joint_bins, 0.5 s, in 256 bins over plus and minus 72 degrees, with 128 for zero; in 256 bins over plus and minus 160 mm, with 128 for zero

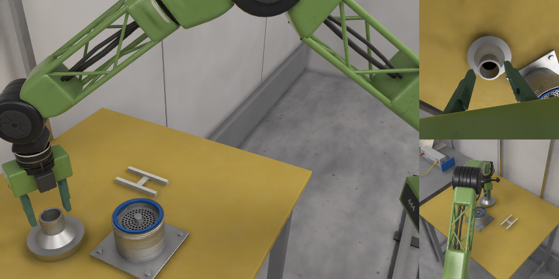R joints -4 48 78 0 54 -123, 1002 63 78, 0 0 -100, -80 -60 0, 60. Torso joints 605. Camera 694 715 692, -2 -83 -55, -100 2 1

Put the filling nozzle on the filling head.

128 130 129 128 125 128 148 128
